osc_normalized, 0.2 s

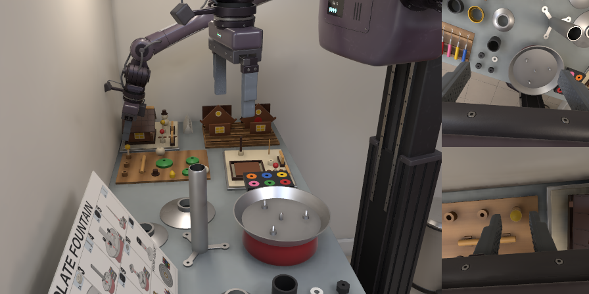R 569 -504 97, 25 -7 -97, -27 -96 0, 34. L 474 169 427, 0 0 -100, 0 -100 0, 110. Base. Camera 741 804 665, -32 -84 -43, -93 36 0

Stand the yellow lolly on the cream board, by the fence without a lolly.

[0.000, 0.000, 0.000, 0.000, 0.000, 0.000, 0.38, 0.000, 0.000, 0.000, 0.000, 0.000, 0.000, -1.00, 0.000, 0.000, 0.000]
